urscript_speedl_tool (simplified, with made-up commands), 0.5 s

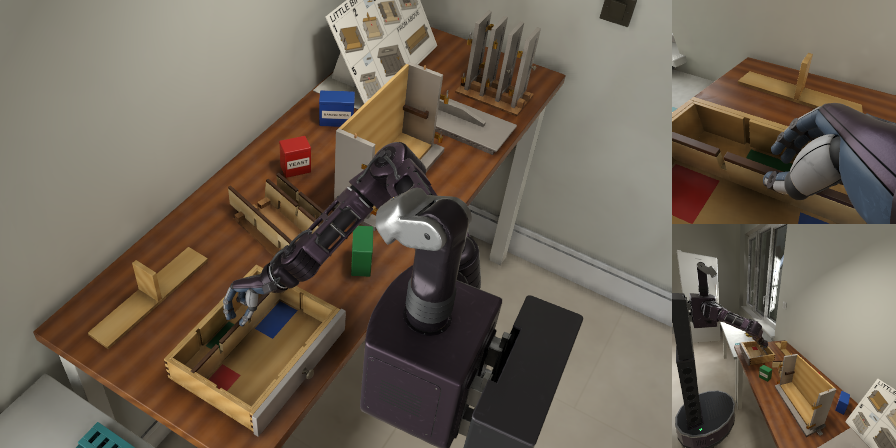R -180 1314 992, -28 85 -44, -81 3 59, 17, tips 13 24 105, 20 54 105, 5 54 105, -8 34 55, -18 33 49. Base. Camera 1396, 1 72 69, 100 -2 0

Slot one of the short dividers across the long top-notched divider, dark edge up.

speedl(in_tool([-0.098, 0.045, -0.108, -0.34, -0.04, 0.56]), a=5)
rq_move(201)
set_thumb([0.000, 0.000, 0.000])
set_index([0.000, 0.000, 0.000])
set_middle([0.000, 0.000, 0.000])
set_ring([0.000, 0.000, 0.000])
set_little([0.002, -0.002, 0.001])
set_base([0.000, 0.000, 0.000])
